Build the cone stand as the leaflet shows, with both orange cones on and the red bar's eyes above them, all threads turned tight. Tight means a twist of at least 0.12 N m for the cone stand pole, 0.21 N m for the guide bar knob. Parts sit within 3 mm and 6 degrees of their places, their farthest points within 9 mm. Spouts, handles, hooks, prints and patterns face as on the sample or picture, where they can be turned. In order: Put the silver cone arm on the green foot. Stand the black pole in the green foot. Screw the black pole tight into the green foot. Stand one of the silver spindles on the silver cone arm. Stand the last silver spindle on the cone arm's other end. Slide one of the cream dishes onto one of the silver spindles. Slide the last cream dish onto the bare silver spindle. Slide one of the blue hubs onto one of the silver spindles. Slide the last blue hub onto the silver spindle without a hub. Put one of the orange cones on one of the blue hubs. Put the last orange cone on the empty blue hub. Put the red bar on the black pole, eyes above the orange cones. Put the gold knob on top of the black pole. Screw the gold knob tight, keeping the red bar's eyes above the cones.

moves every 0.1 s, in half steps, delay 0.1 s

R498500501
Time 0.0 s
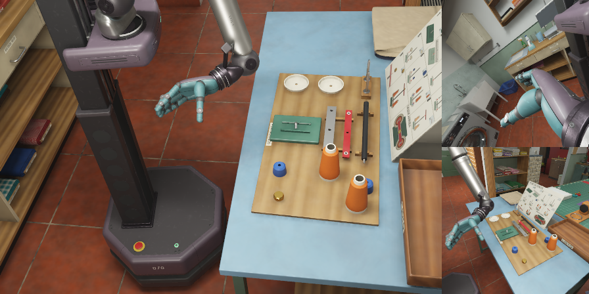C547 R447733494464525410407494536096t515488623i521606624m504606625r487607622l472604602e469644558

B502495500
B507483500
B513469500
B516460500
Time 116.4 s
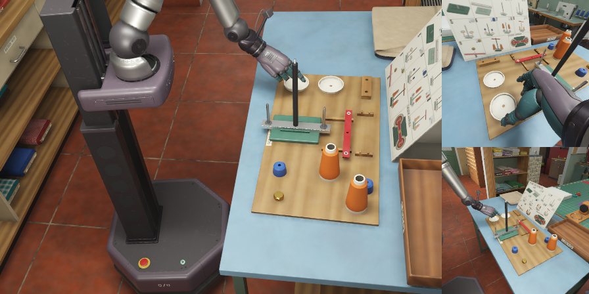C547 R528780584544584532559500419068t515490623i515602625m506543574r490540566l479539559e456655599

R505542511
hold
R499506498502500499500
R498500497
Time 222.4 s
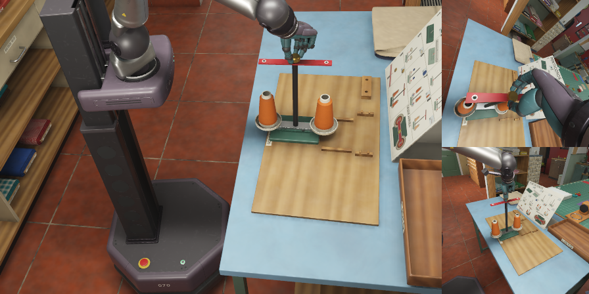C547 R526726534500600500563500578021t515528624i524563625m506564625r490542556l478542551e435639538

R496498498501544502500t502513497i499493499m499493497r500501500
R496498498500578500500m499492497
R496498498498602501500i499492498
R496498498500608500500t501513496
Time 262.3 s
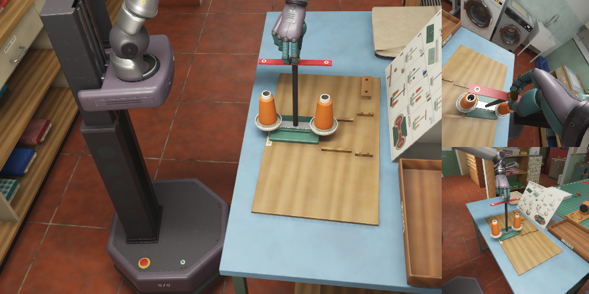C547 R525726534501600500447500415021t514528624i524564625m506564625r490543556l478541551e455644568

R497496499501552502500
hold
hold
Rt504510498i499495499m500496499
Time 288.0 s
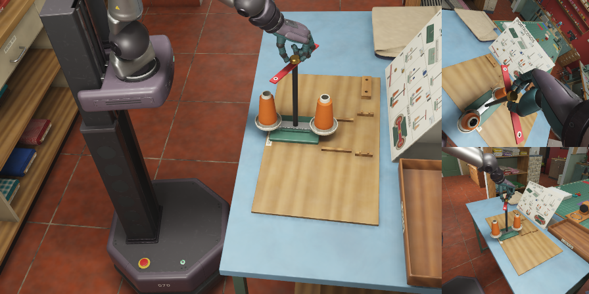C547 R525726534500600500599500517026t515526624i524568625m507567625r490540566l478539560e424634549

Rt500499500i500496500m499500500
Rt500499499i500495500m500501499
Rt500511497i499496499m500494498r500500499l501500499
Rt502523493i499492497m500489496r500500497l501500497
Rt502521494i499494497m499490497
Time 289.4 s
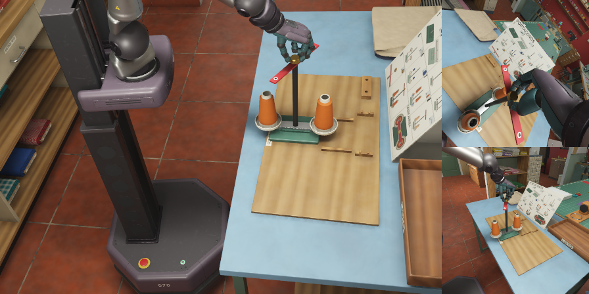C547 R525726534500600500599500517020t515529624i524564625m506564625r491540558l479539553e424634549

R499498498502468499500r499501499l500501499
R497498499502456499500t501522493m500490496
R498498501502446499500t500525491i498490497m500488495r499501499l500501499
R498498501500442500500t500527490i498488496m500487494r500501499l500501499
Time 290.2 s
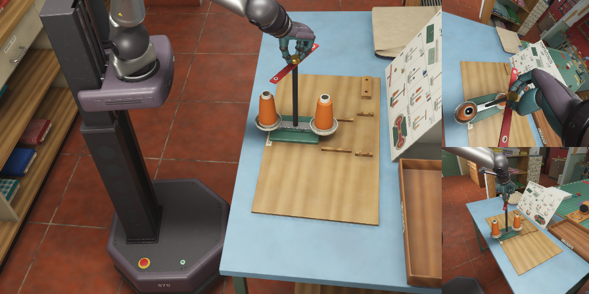C547 R525726534500600500579500561020t517529624i523564625m505563625r490542556l478542551e430637538

R498498501502476499500
Ri498488496
Rt499528489
hold
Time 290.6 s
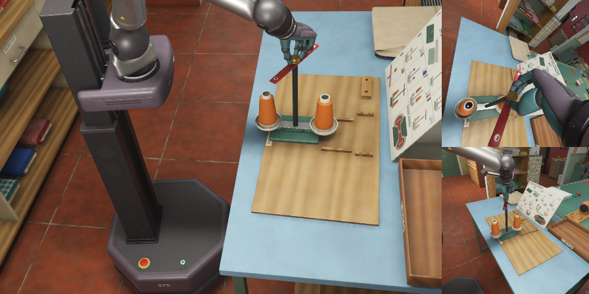C547 R525726534500600501567500574020t517529624i523564625m505563625r490543556l478542551e432639534

hold
R498498501498490501500t499525490i498489496
R499498503498478501500t499522492i499490497m501489495
R499498503499462498500t499520494i499492498m501490496
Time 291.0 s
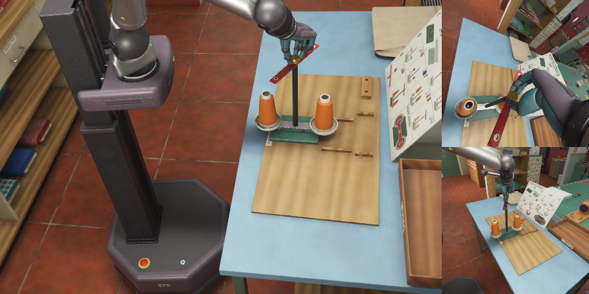C547 R525726534500600501566500575020t516529624i524564625m505564625r490543556l478542551e432640533

R500498500499448498500t499519494i499493498
R498498501500438500500t499518494i499494498m500491496
R498500501500436500500t499517495i499495498m499492497
R498500501500444500500
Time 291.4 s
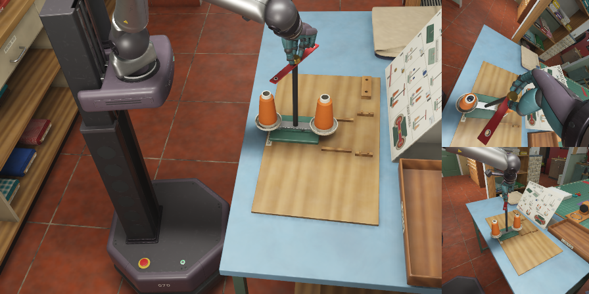C547 R525726534500600500544500590021t515528624i524563625m507564625r490543556l478542551e437643528

R498498501500456500500t499516496
R498498501500474500500m500492497
Ri499495499
hold
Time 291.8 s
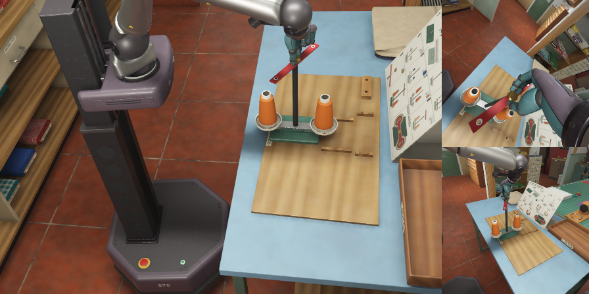C547 R525726534500600500518500598021t515528625i524564625m506564625r490543556l478542551e442647524

Rt499515496
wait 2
Rt499508498i499497499m500496498
Rt500501500i500501500m500499500
R498496501t500498500i500502500m500502500
R498492501500498500500t500496500i500504500m500504500
R498492501t500490499i500511500m500511499r500499502l500499501
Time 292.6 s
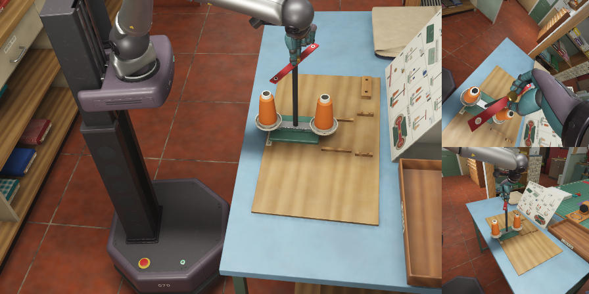C547 R525726534500600500517500599025t516526625i524565625m506565626r490543556l478542551e443648524

R498492501500496500500t500478499i500522500m500522500r500497503l501497503
R497496502500494500500t500475499i500525500m500526500r500499505l501498505
R496498500500494500500t500482500r500499504
R497500499500494500500m500509500l500500502
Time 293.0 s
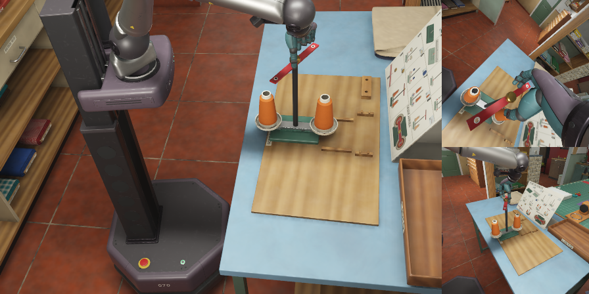C547 R526725534500600500514500599071t515504624i524589625m506590626r490541560l479539554e443648524

R497498499500494500500r500501503l500500503
R498498501500494500500r500501503
R498500501500494500500r500500502l500500503
R494510501500494500500r500500502
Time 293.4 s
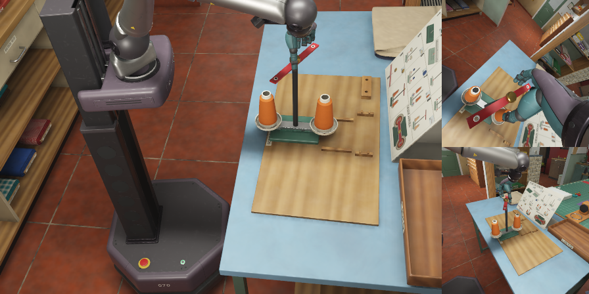C547 R525725534500600500511500599080t515499624i524594625m506595626r490542564l478539558e444648524

R489518502500494500500r500499501
R489524502500500500500r500499501l501500501
R493524500500506500500r500499501
R496518500500514500500
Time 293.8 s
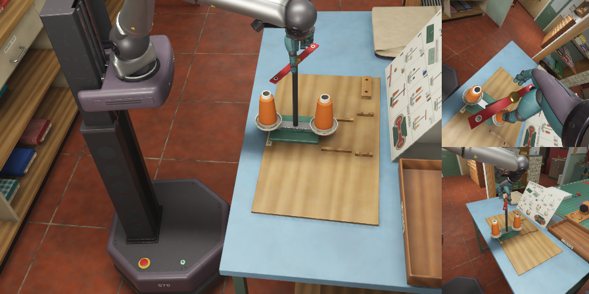C547 R524729534500600500509500600080t515499624i524594625m506595626r490541565l479539559e444649523

R497510499500520500500
R498504501500524500500
R497500502500526500500
R498498501500528500500
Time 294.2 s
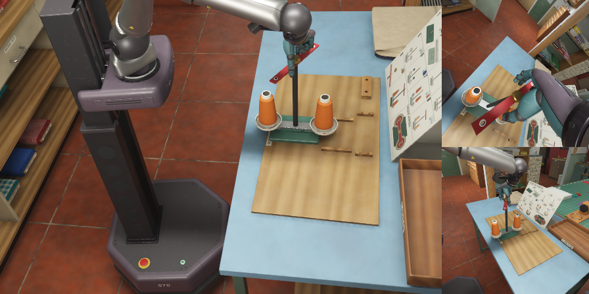C547 R524730534500600500520500598080t515499624i524594625m506595626r490540566l479539560e442648524

R498498501500530500500
R498500501500522500500
hold
hold
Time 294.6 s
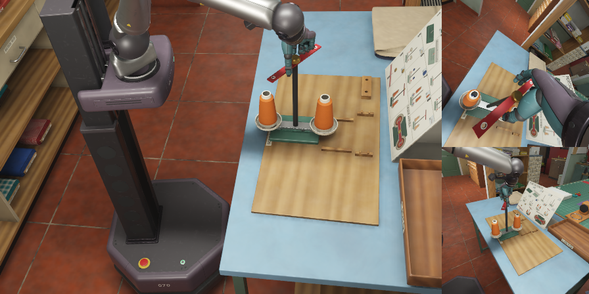C547 R524730535499600500534500594080t515499624i524594625m506595626r490540566l479539560e440645526

hold
hold
R497498499499516498500
R497496499499532498500
R497496502499544498500
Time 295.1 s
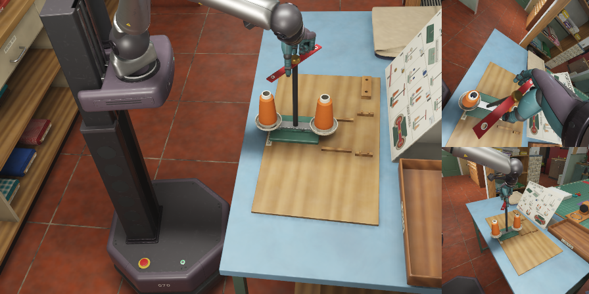C547 R524730534500600500539500592080t515499624i524594625m506595626r490540566l479539560e439645526

R498498504499548498500
R499498503499548498500
R498498501500548500500
R498498501500548500500
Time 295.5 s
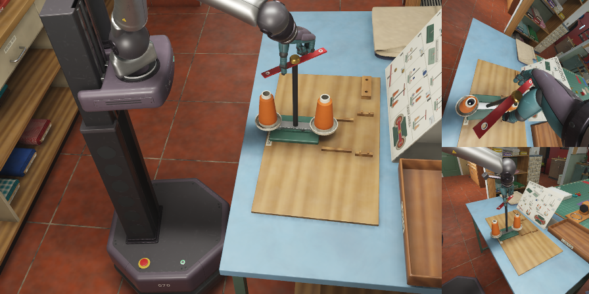C547 R525730535500600499563500578080t515499624i524594625m506595626r490540566l479539560e434641531

R498498501502548499500
R499498503499548498500
R498498501499548498500
R500500500500544500500
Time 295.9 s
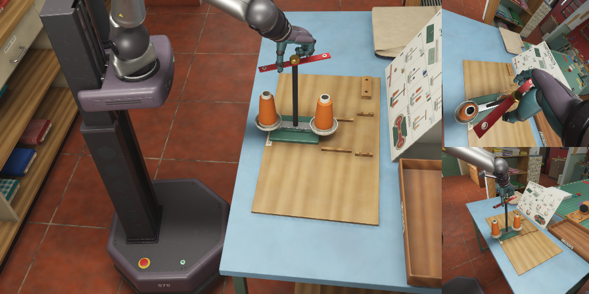C547 R525730535500600500582500557080t515499624i524594625m506595626r490540566l479539560e430637537

R500498500500542500500
R500498500500536500500
R498498501499530498500
R498498501499524498500
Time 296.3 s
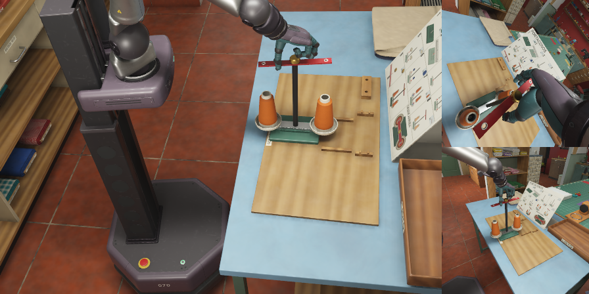C547 R525730535500600500593500537080t515499624i524594625m506595626r490540566l479539560e427635543

R497498499500518500500
R498498501500512500500
R497498499500508500500
hold
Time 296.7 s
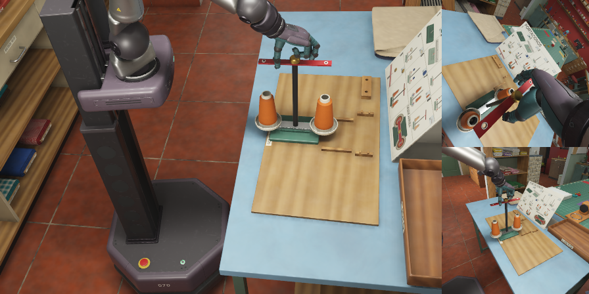C547 R525730535500600500596500527080t515499624i524594625m506595626r490540566l479539560e426634546

R497500499
hold
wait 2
R497498499502490499500t500506500i500493500m500494500
R497496499502480499500t500512500i500487500m500488500
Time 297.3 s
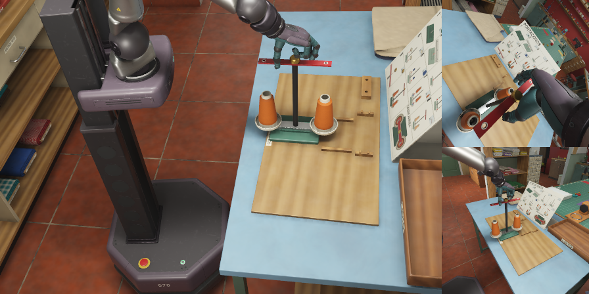C547 R525730535500600499597500526080t515499624i524594625m506595626r490540566l479539560e426634546

R497492499502468499500t500512500i500487500m500488500
R496486498500460500500t500511500i500487500m500488500
R496482500500458500500t500510500i500489500m500488500
R496478498500462500500t500510500i500495500m500495500
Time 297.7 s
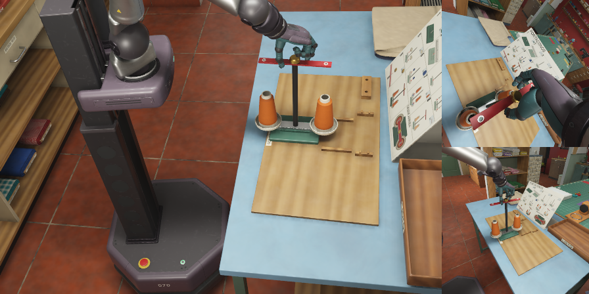C547 R525729535500600500592500540055t515511624i524579625m506582626r490540566l479539560e427635543

R500478496500468500500i500496500m500494500
R500482493500476500500t500501500i499498500m500497499
R501490494500484500500t500502500i500499500m500497500
R501496497500490500500t500504499i500498500m500498499
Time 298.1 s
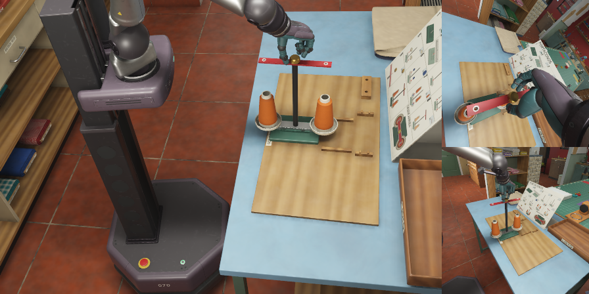C547 R525726534500600500582500558038t515520625i524572625m506573625r490540566l479539560e428637539

R497500499t499500500i500501500m501500500
R497500499t500501500i500501500
R497500499i500501500
hold
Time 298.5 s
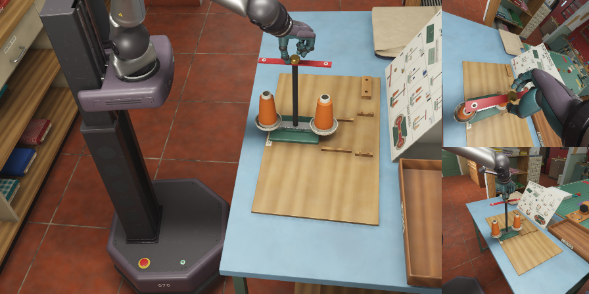C547 R525726534500600500579500561036t515522624i524572625m507572625r490540566l479539560e429637538

Rm499500500
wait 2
R496500500502500496500t500505500i500495500m500495500
R494502501506500494500
Rt500505500i500495500
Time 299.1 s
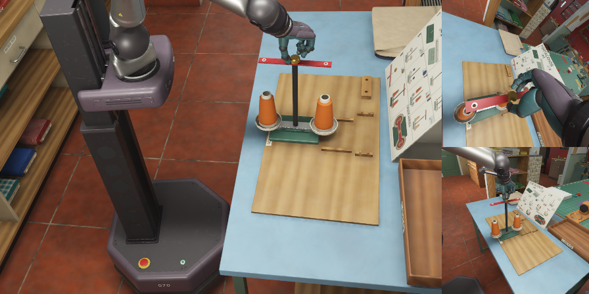C547 R525726534502600501579498561029t515525624i524569625m506568625r490540566l479539560e429637538

Rt500504500i500495500m500495500
Rt500504500i500495500m500495500
R498498501500502500500t500499500i500495500m501500500
R498500501500510500500i500497500m500501500
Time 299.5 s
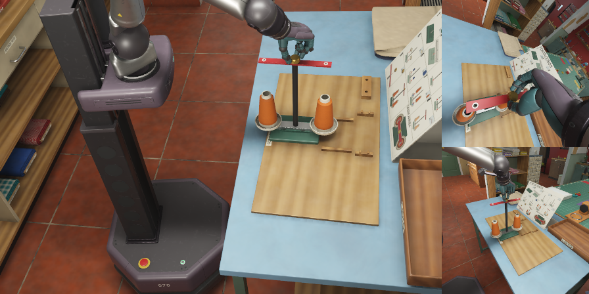C547 R525726534503600502579496561023t515527625i524564625m506566626r490540566l479539560e428637537

R496500500500522500500t501512497i499496499m500495498r500500499l500500499
R496500500500538500500t502523493i498492497m499489496r500500497l500500497
R497498499500552500500t502519495i499493498m499491497
R498498501499562498500t502518494i499492497m499490496r500500497
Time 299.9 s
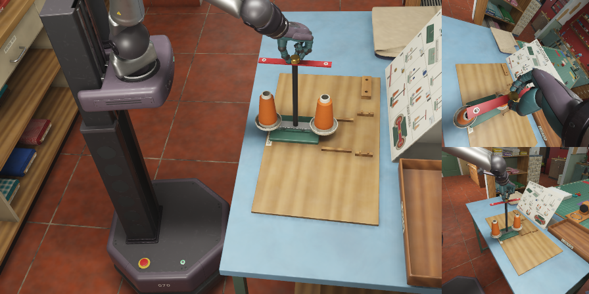C547 R525726534503600502587497549020t515529624i524563625m506566625r490540564l479539558e427636540

R498498501499566498500t502519494m500490496r500500497l501501498
R498498501500566500500i498492497l501501498
R498498501500566500500r500500497l501501498
R497498499500566500500r500500497l500500498
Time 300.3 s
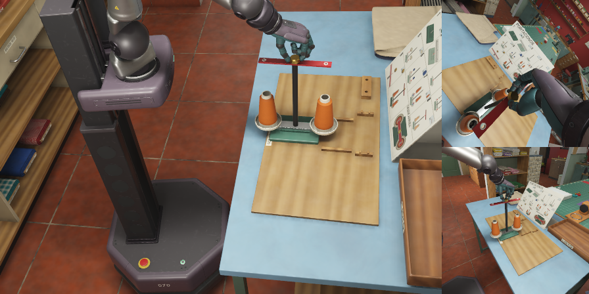C547 R525726535503600501599497513020t515529624i524563625m506565625r490540561l479540555e423633549

R497498499500566500500
R499498498499556498500r500501498l500500498
R499498498499544498500t503521493i498490497m499488496l500501498
R499496498r499501498
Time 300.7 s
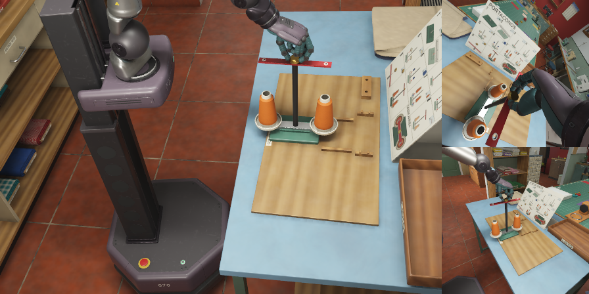C547 R525726535503600499598497479020t515530624i524563625m506566625r491541558l479540553e421632556

R499496498500514500500r499501499
Rm500488495r499501499l500501499
Rt503524491i498489496m500487494
Rt503527490i498488496m500486494r500502499
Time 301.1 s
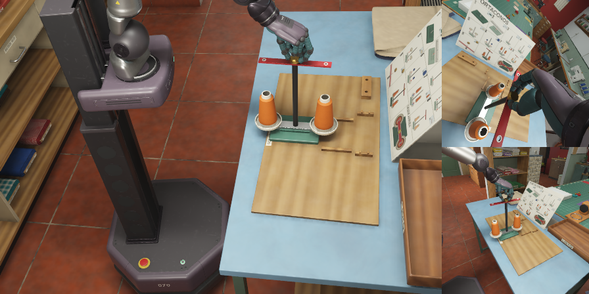C547 R525726535503600499595497470020t515529624i523563625m506565625r490542556l478542551e421632558

hold
hold
R496498498500510500500
R496498498500520500500
R497498499500536500500
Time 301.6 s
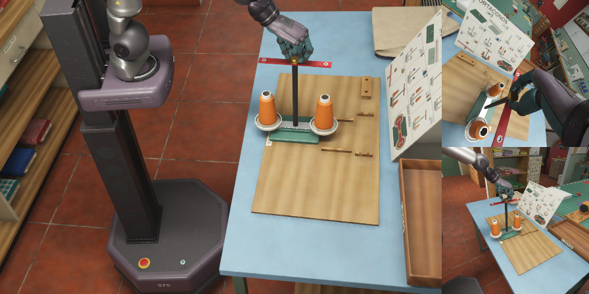C547 R525726535503600499595497468019t515530624i523563625m506565625r490543556l478542551e422632558

R497498499500548500500
R496498498500556500500
R496498498500558500500
R496498498499552498500
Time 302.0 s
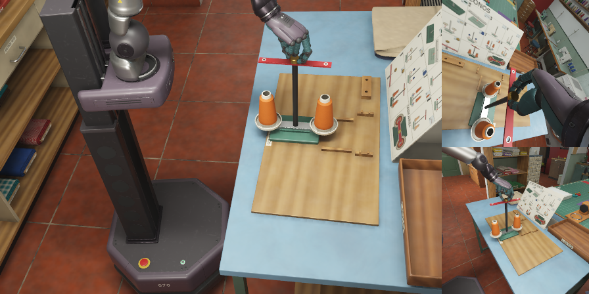C547 R526726535502600498583497444019t514530624i523563625m506565625r490543556l478542551e423632561

R496498498499542498500
R496498498500526500500
hold
hold
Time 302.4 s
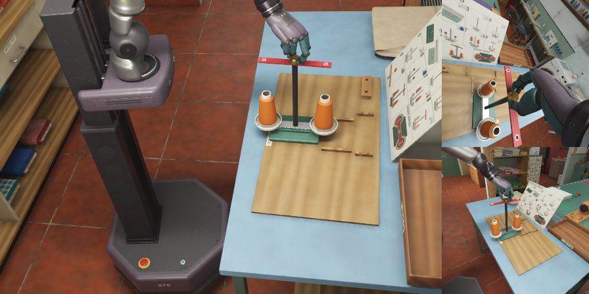C547 R526726535503600497569496428019t513530624i523562625m506566625r490543556l478542551e426633563

R495498496500502500500
hold
hold
hold
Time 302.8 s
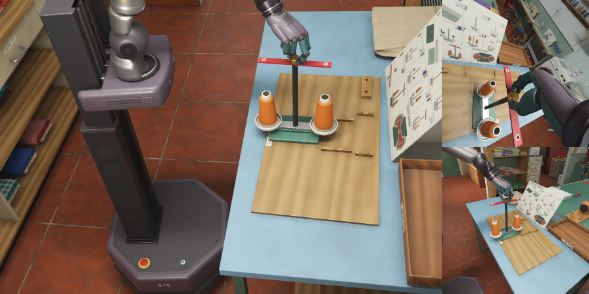C547 R526726535503600497568496427019t513530624i523562625m506566625r490543556l478542551e426633563

R495498496500508500500t506526490i498488496m499485494
R495498496500516500500
R495498496500528500500
R496498498503536501500
R495498496501542502500
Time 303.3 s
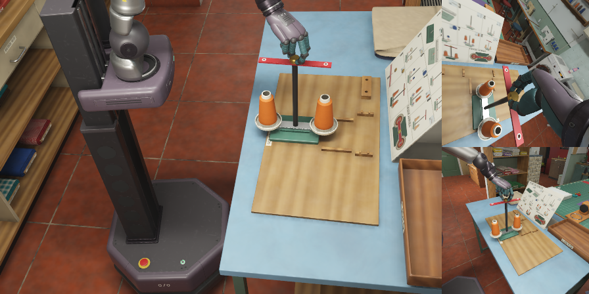C547 R526726535503600497563496422019t514530624i524563625m505565625r490543556l478542551e427633564

R495498496500544500500
R495498496500540500500
R495498496500530500500
R495498496501520502500
